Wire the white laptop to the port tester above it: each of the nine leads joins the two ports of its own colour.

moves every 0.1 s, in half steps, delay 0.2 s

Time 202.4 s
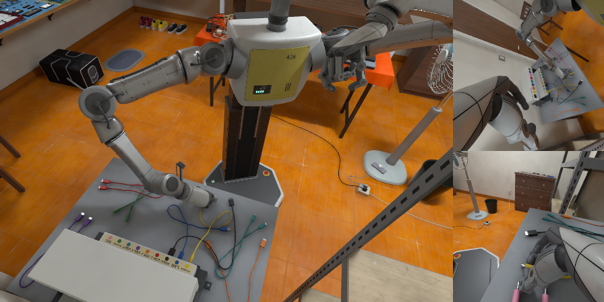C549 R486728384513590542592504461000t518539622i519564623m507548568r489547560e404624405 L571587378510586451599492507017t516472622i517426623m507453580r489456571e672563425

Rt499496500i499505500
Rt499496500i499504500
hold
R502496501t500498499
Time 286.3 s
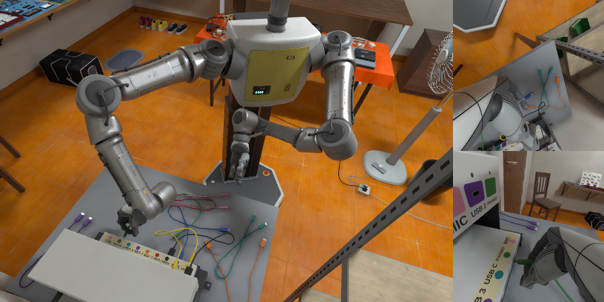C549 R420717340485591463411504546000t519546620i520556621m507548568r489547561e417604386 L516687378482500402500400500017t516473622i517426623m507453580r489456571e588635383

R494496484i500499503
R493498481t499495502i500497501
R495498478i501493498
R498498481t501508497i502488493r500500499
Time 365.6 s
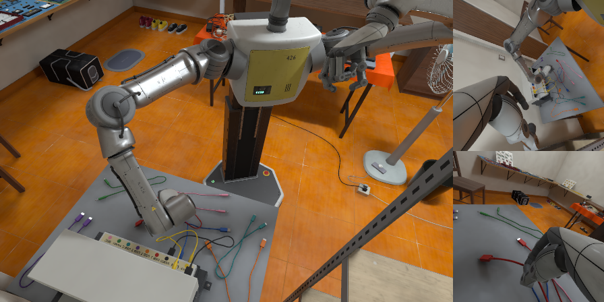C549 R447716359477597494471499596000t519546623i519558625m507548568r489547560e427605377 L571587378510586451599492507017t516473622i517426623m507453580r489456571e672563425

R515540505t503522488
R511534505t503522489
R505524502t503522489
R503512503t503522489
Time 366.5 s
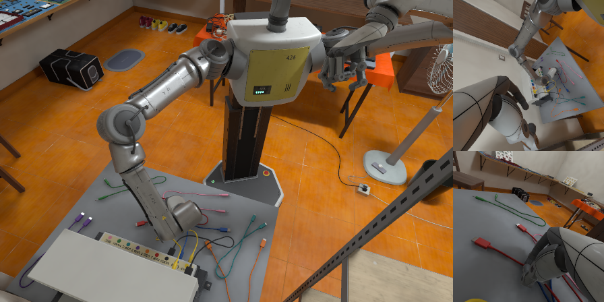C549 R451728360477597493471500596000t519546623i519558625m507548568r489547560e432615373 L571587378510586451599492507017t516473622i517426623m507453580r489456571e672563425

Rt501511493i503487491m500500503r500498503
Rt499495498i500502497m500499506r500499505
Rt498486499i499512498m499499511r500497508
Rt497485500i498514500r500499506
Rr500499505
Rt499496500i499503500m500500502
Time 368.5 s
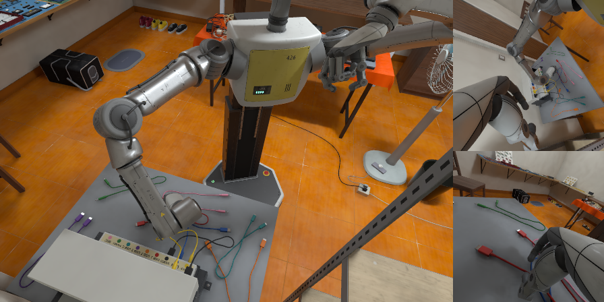C549 R448722359472596491471501596012t516531622i518571624m507547580r489543571e430611374 L571587378510586451599492507017t516473622i517426623m507453580r489456571e672563425

R479488497
hold
R502498501499500502500
hold
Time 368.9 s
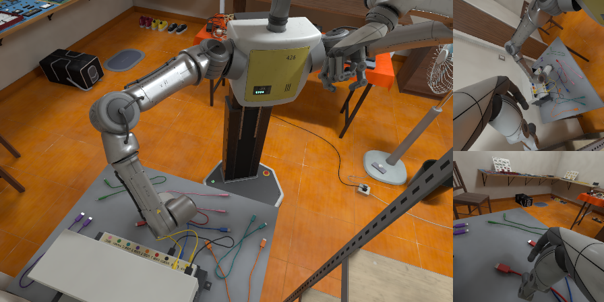C549 R438717357459590485473503596012t516531622i518571624m507547580r489543571e429608374 L571587378510586451599492507017t516473622i517426623m507453580r489456571e672563425

hold
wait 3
R502498505
hold
hold
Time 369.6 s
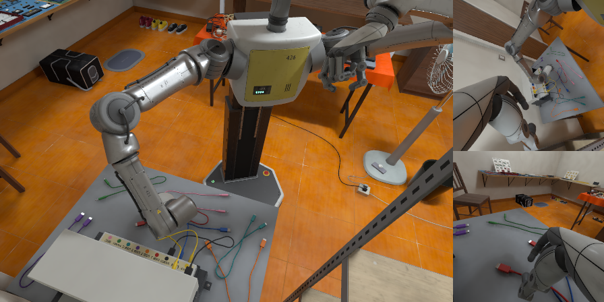C549 R438717357459590485473503596012t516531622i518571624m507547580r489543571e430608374 L571587378510586451599492507017t516473622i517426623m507453580r489456571e672563425

hold
R480508495500502500500e503504497
R458522490500504500500
R446536488500506500500
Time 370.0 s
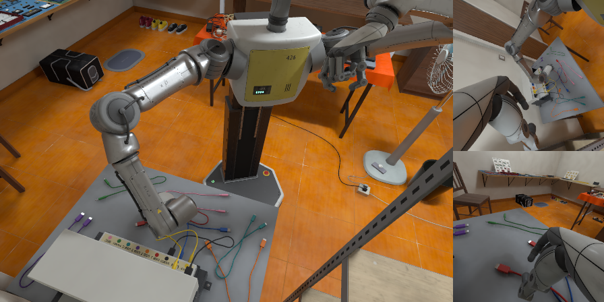C549 R439717357459590485473503596012t516531622i518571624m507547580r489543571e430608374 L571587378510586451599492507017t516473622i517426623m507453580r489456571e672563425

R448544489500506500500
R466542493
R488532497
R502516501
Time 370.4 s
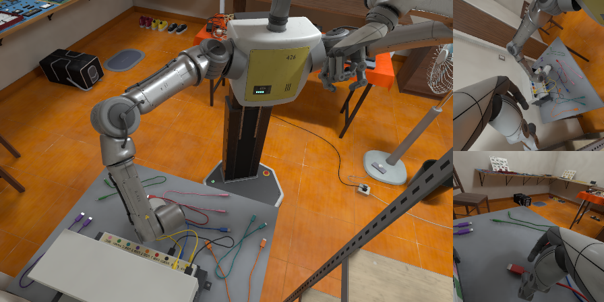C549 R429724355458590487477503597012t516531622i518571624m507547580r489543571e429612375 L571587378510586451599492507017t516473622i517426623m507453580r489456571e672563425

R503504503
hold
hold
Rt500501500i499500501 Lt500499500i500501500
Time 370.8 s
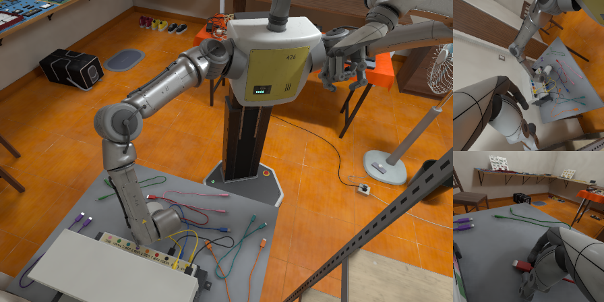C549 R427728354458590488477503597012t516530622i518570623m507547580r489543571e430615374 L571587378510586450599492507017t516473622i517426623m507453580r489456571e672563425

R503502503t501504500i500497501 Lt500497499i500503499
Lt500499500i500501500
Rt500504501i500496501 Lt500497499i500503499m500500499
Rt501504501i500496501 Lt500501501i500499501m499500500
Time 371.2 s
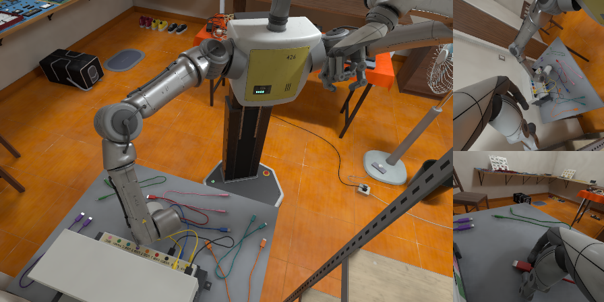C549 R427728354458590487477503597010t517532622i518569623m507547580r489543571e430615374 L571587378510586451599492507015t516472622i518427623m507453580r489456571e672563425

R502500501t501504501i500496501 Lt500501501
R501494503t500502500i500499501 Lm500500501
R499488502t501507497i501493497m500500499r500500499
R499476502t501514494i502486492m500500496r500500497
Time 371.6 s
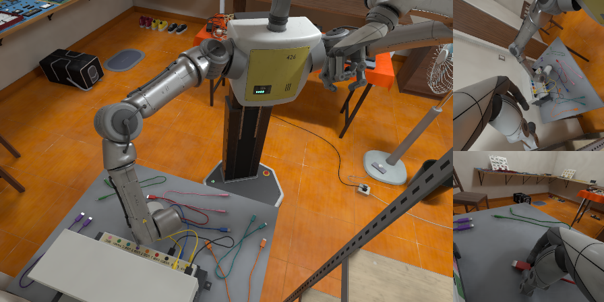C549 R427728354458590487477503597004t517536623i519566624m507547580r489543571e430615374 L571587378510586451599492507014t516471622i518428624m506453580r489456571e672563425

R503464503500502500500t501512496i502488494
R520452505500512500500t501509497i502491496m500500497r500500497
R541446506500526500500t500509497m500500497r500500497
R571444508499546502500t501510497m500500497r500500497
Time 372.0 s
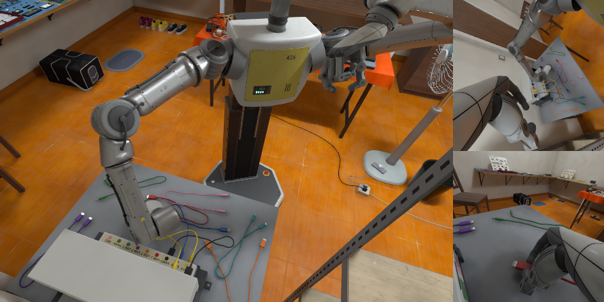C549 R427724354458590487477503597002t518537622i519564623m507547577r489543569e428612375 L571587378510586451599492507015t516471622i518427624m507453580r489456571e672563425

R599446510500564500500t501512496i502488495m500500497r500500497
R615448513500574500500t501514495i502486494m500500497r500501497e517496488
R617448514502576501500t501516494i502484492m500500497r500501497
R615448513500576500500t502518493i503483491m500500497r500501497
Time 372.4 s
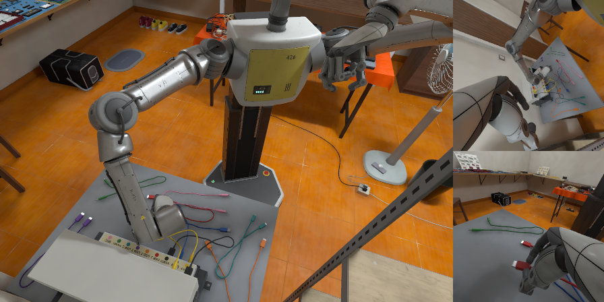C549 R440714356456590500507504600002t518538622i519564623m507547573r489543565e428609375 L571587378510586451599492507015t516471622i518427624m507453580r489456571e672563425

R614448515501576498500t502520492i504481490m500501497r500501498
R613448517501578498500t502520492i503481489
R612448516501578498500t502520492m500501499r500502499
R612448516499578497500t502520491m500501499
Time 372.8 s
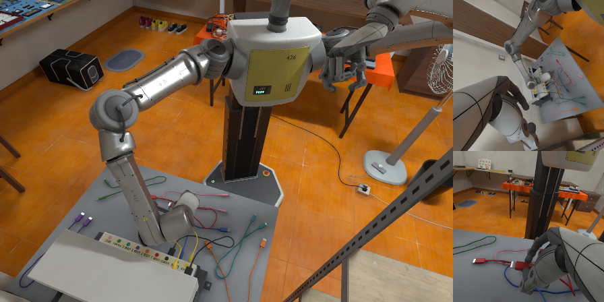C549 R464703359461590522556504583001t518538622i522564623m507547569r489545561e429607375 L571587378510586451599492507015t516471622i518427624m507453580r489456571e672563425

R613448517499578497500t502520491e477478522
R613448517501578498500t502520491e479474521
R604450517501572498500t502520491
R567466511499548497500t502520491 Le497528472
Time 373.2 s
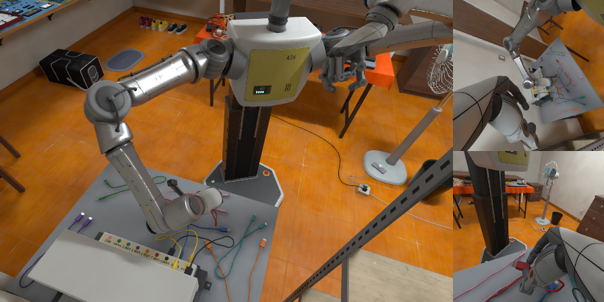C549 R487693363478590538591504542002t518538622i519564623m507549568r489547560e424603379 L571587378510586451599492507015t516471622i518427624m507453580r489456571e672563425

R528486506499520497500t502520491 Le492556446
Rt502520492 Le487574432
Rt501515495i503486493 Le477576430
Rt501509497i502491496r500500499 Le469578429
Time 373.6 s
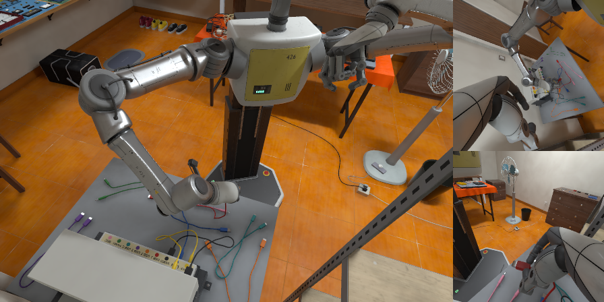C549 R502686365493590543600504509002t518538622i519564623m507549567r489547560e422599382 L571587379510586450599492507015t516471622i518427624m507453580r489456571e672568420

Rt501509497i502492496 Le460578429
Rt501509497 Le451580429
Rt501509497 Le443578432
R501498503500502500500 L498500504e434570437
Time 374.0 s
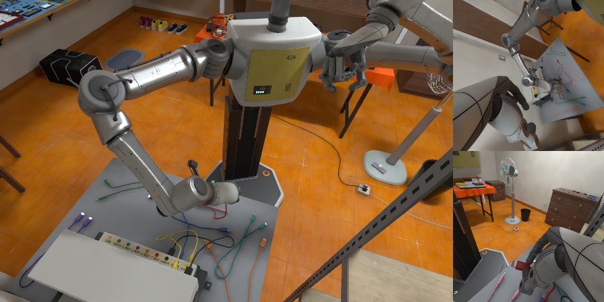C549 R502686365493590544600503508003t518537622i519564623m507549567r489547560e421599382 L571587378510586451599493507015t516471622i518427624m507453580r489456571e666584406

R528492506500520500500 L476512524499502493500e450524460
R567484513500546500500 L444532551500504487500e464464483
R572494515500548500500t501509497i501491496r500500501 L424556555497506477500e454448481
R545516512498532499500t501512496i501489495 L425580534498510471500e430478466
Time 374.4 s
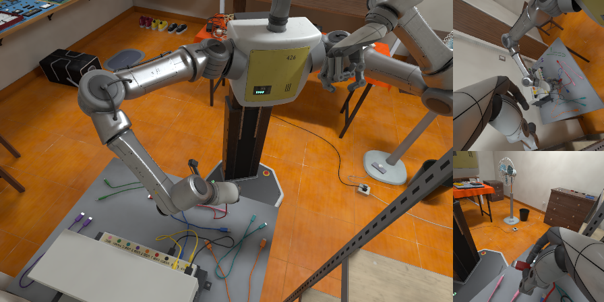C549 R504686365496590544600503503003t518537622i519564623m507549567r489547559e421599383 L569588379510586451599492507015t516471622i518427624m507453580r489456571e655596394

R520524505t501514495i502487494 L440606486497514463500
R506514501500504500500t502516494i503485492 L461624440495518458500e452530471
R503502499500502500500t501513495i502488494 L472634426492522455500e462528478
Rt501508497i501491496 L475636436491526452500
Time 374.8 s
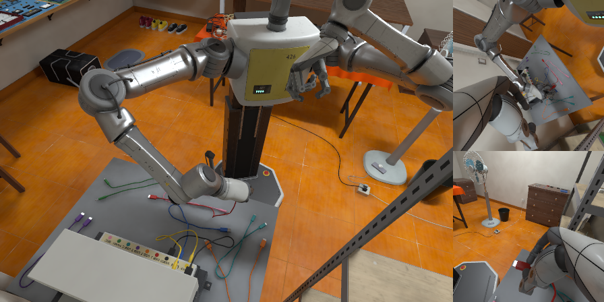C549 R515687367506590544598503480002t518538622i519564623m507549567r489547560e422600382 L555604385525582448596472501015t516471622i518427624m507453580r489456571e643590388

Rt501508497 L476638443488532450500
Rt501509497 L477642441484536449500
Rt501509497 L466640458479540449500
L450640488478546448500
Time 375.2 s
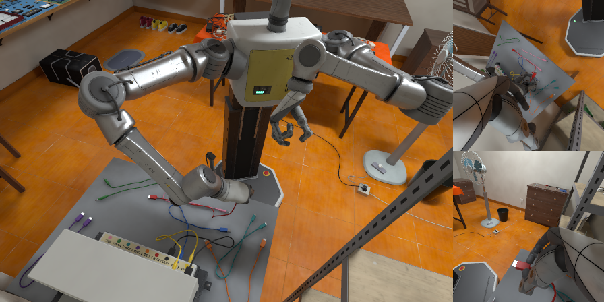C549 R515688367506590544598503479003t517537622i519564623m507549567r489547560e421600382 L550631369541567438579440488015t516471622i518427624m507453580r489456571e632597383

L446634504475552449500
L451626502472556450500
R503498503 L446616522471560454500
L434606553468562459500
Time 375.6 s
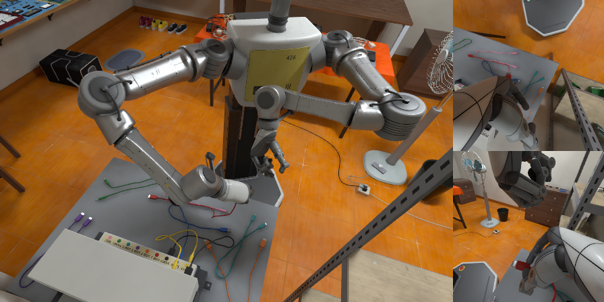C549 R515688367506590544598503479003t517537622i519564623m507549567r489547560e421600382 L541659363539540417547414480015t516471622i518427624m507453580r489456571e614607378

L429588573469560466500e385550511
L433568579473554472500e410574518
L449546567480542482500e447582520
L465530552485530489500e472572518
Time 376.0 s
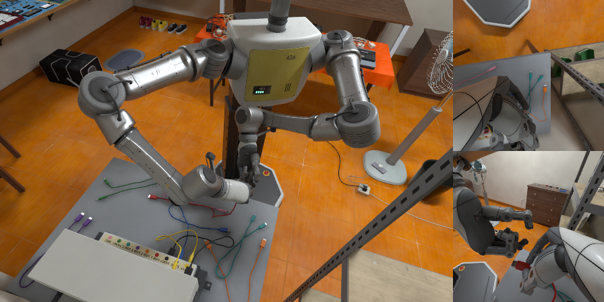C549 R515688367506590544598503479003t517537622i519564623m507549567r489547560e422600382 L526680370508512401511401489015t516471622i518427624m507453580r489456571e590616379

L483516532492518494500e486540511
Le496514505
L498500504
hold
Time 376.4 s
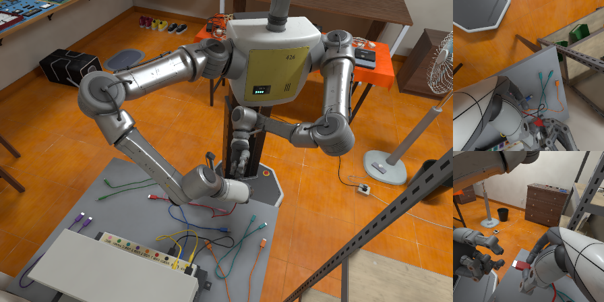C549 R515688367506590544598503479003t517537622i519564623m507549567r489547560e422600382 L517687381486500401500400500015t516471622i518427624m507453580r489456571e582629382

L501498503
hold
L504498502501500512500e522516499
L502500501506502545500e571548499
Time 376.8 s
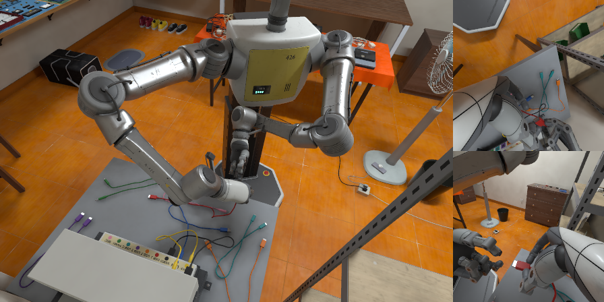C549 R515688367506590544598503479003t517537622i519564623m507549567r489547560e422600382 L516687381485500401500400500015t516471622i518427624m507453580r489456571e582630382

L504502500510502575500
L507502499512502589500
L504500500512502594500
L502500501512504594500
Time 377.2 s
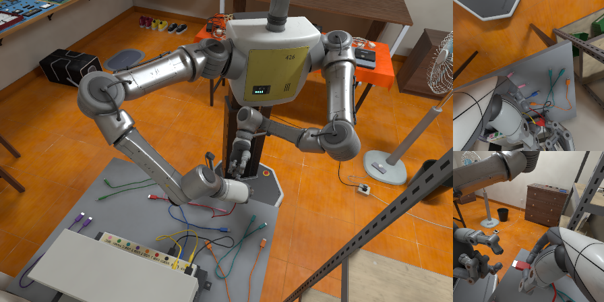C549 R515688367507590544598503479003t517537622i519564623m507549567r489547560e422600382 L516687381485500401527404495015t516471622i518427624m507453580r489456571e593637383

L502502501510504593500
L504502500510504593500e603578554
L504502500510504593500
L504502500510504593500e571574566
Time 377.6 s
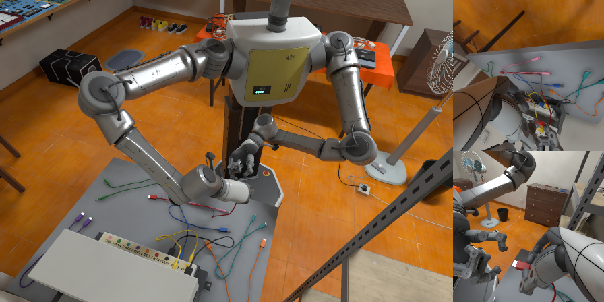C549 R515688367506590544598503479003t517537622i519564623m507549567r489547560e422600382 L517687381485500401580441488015t516471622i518427624m507453580r489456571e616652388

L503504499510504593500
L502504501512506594500e523562557
L502504501510504593500e501556547
L501502498510504593500
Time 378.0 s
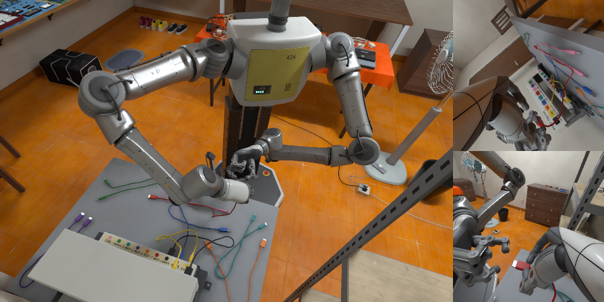C549 R515688367506590544598503479003t517537622i519564623m507549567r489547560e422600382 L517687380485499401599504485015t516471622i518427624m507453580r489456571e630668402

L501502498512504594500e462554540
L502502501512504594500
L502500501512502594500e439554542
L502500501512500594500
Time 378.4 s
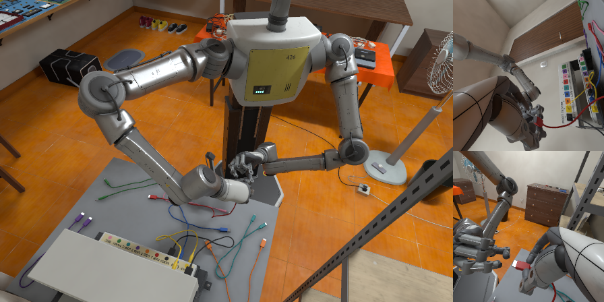C549 R515688367506590544598503479003t517537622i519564623m507549567r489547560e422600382 L517688379484497401575564486015t516471622i518427624m507453580r489456571e627680411

L500500496511500582500
L498498481506500549500
L497496468
L498496466
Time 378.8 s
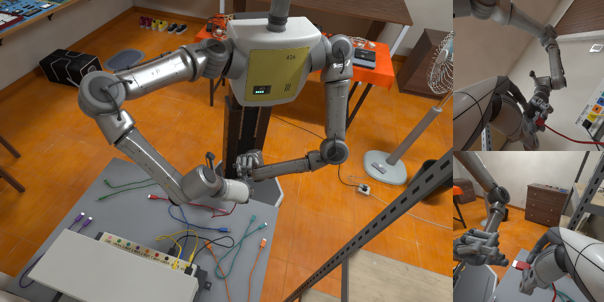C549 R515688367506590544598503479003t517537622i519564623m507549567r489547560e422600382 L517689379484496401522597493015t516471622i518427624m507453580r489456571e614691421

L500498471
L498498481
L497498488
hold
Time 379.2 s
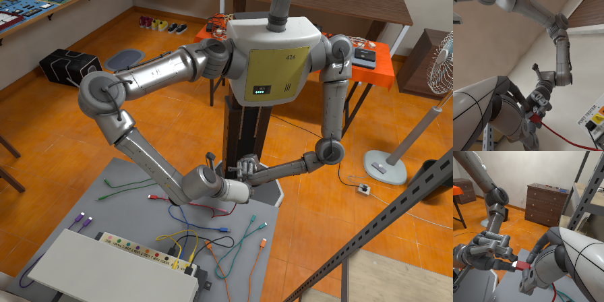C549 R515688367506590544598503479003t517537622i519564623m507549567r489547560e422600382 L517688372485495401514599493015t516471622i518427624m507453580r489456571e612690420

hold
hold
Lt500497500i500503500
Lt501495500i500505500
Lt501495500i501505500
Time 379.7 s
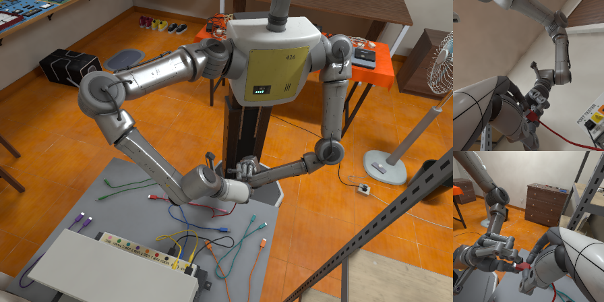C549 R515688367506590544598503479003t517537622i519564623m507549567r489547560e422600382 L516688370485496401514599493015t516471622i518427624m507453580r489456571e611690419

Lt501495500i501505500
Lt501495500i501505500
Lt501495500i500505500
Lt501495500i500505500
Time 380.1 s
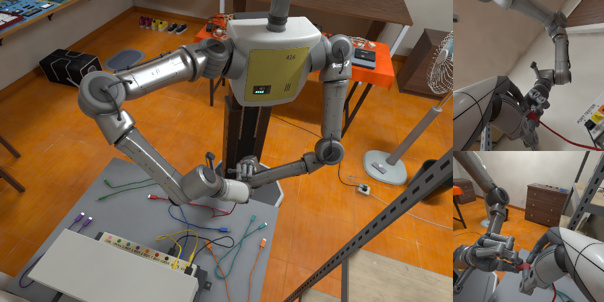C549 R515688367506590544598503479003t517537622i519564623m507549567r489547560e422600382 L516688370485496401514599493007t517466622i519432624m507453580r489456571e611690419

Lt501495500i500506500
Lt501495500i500500499
Lt500497499i501504498m500500499
Lt501492497i502510495m500500497r500500498
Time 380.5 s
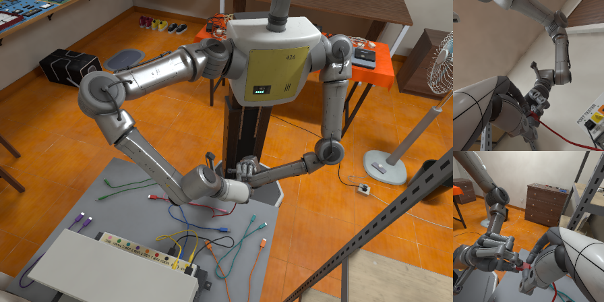C549 R515688367506590544598503479003t517537622i519564623m507549567r489547560e422600382 L516688370485496401514599493000t518460623i519437625m507453580r489456571e611690419

Lt501488495i503515493m500500496r500500497
Lt501487494i503514492m500500496r500500497
Lt501486494i502514493m500500497r500500497
Lt501486494m500500497r500500497
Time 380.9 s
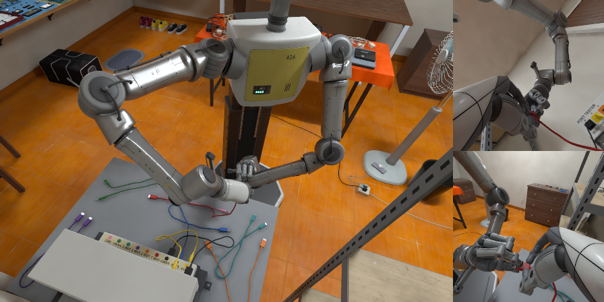C549 R515688367506590544598503479003t517537622i519564623m507549567r489547560e422600382 L516688370485496401514599493000t518459622i519438624m507453578r489456569e611690419

Lt501487494m500500497r500500497
Lt501486494m500500497r500500497
Lt501486494m500500497r500499497
Lt501486494m500500497r500499497
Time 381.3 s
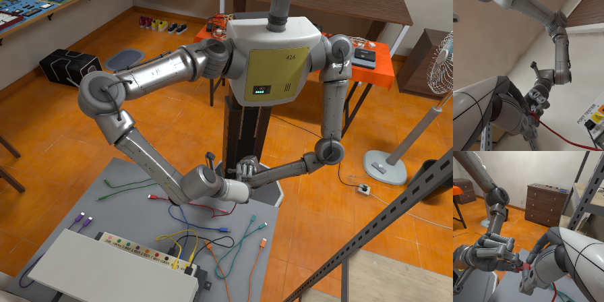C549 R515688367506590544598503479003t517537622i519564623m507549567r489547560e422600382 L516688370485496401514599493000t518459622i519439624m507453573r489456565e611690419

Lt501486494m500499497
Lt501486494r500499498
Rt501506498i501494498 Lt501486494m500499498
Rt500501500i500499500 Lt501486494m500499499r499498499
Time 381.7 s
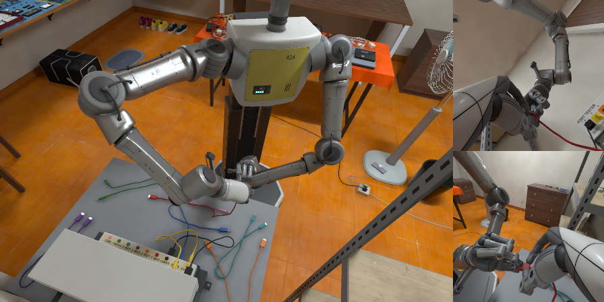C549 R515688367506590544598503479003t517537622i519564623m507549567r489547560e422600382 L516688370485496401514599493000t518459622i519439624m507453569r489455562e611690419

Rt500499500i500501500 Lt501486494
Lt501486494
Rt500499500i500501500 Lt501486494
Ri500501500 Lt501486494
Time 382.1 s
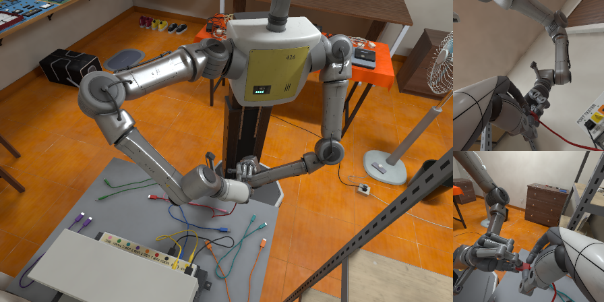C549 R515688367506590544598503479005t517536623i519565624m507549567r489547560e422600382 L516688370485496401514599494000t518459622i519439624m507451568r489453560e611690419

Rt499496500i499504500 Lt501486494
Rt499495500i499505500m500499505r500498504 Lt501486494
Rt499496499m500498508r500499506 Lt501486494
Rm500498508r500499506 Lt501486494
Rm500500506r500499506 Lt501486494
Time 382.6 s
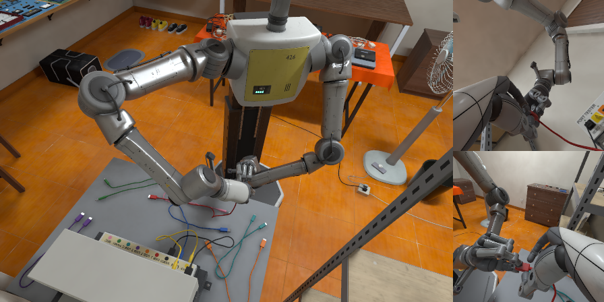C549 R515688367506590544598503479011t516531623i518570624m507548570r489545563e422600382 L516688370485496401514599493000t518459622i519439624m507451568r488453560e611690419

Rm500500505r500498505 Lt501486494
R501498503501500503500 L501498503502500505500t501486494
R503500503500500509500m500500502 L501498503509500519500t501486494
R504502502501500516500 L503498503513500528500t501486494
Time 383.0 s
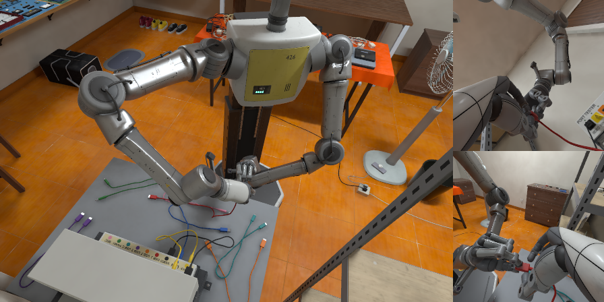C549 R515688367506590544598503479012t516530622i518571624m507547579r489543570e422600382 L516688370485496401514599494000t518459622i519439624m507451568r488453560e611690419

R505502502502500521500 L504498502509500519500t501486494
R505502502502500521500 L504498502503500508500t501486494
R505504502502500521500 Lt501486494
R503504503502500519500 Lt501486494
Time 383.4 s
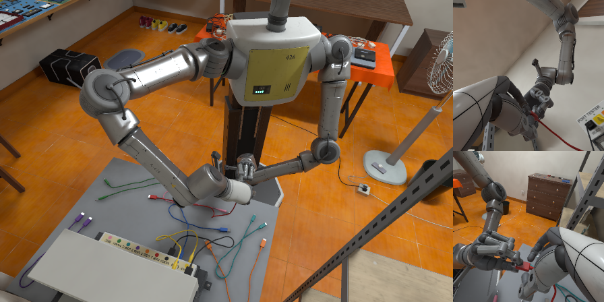C549 R515689367496589545597514479012t516530622i518571624m507547580r489543571e426596379 L516688370485500401500600500000t518459622i519439624m507451568r488453560e609692423

R501500503 Lt501486494
Lt501486494
Lt501486494
Lt501486494
